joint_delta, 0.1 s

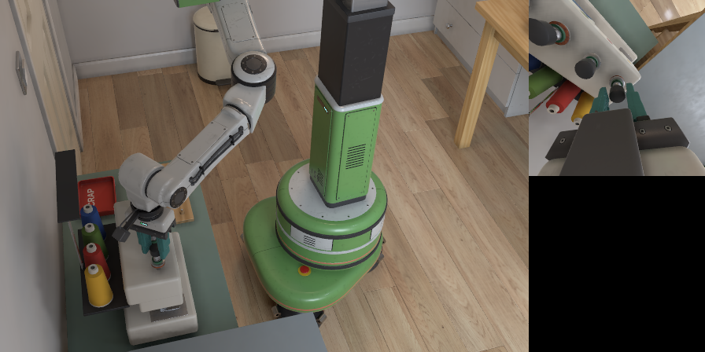R joints -94 76 95 60 -80 -79 163, 624 514 1011, 0 0 -100, -77 64 0, 34. Torso joints 595. Base. Camera 709 1486 2128, -24 -69 -69, -94 33 0

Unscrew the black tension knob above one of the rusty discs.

R498498498500499502503466
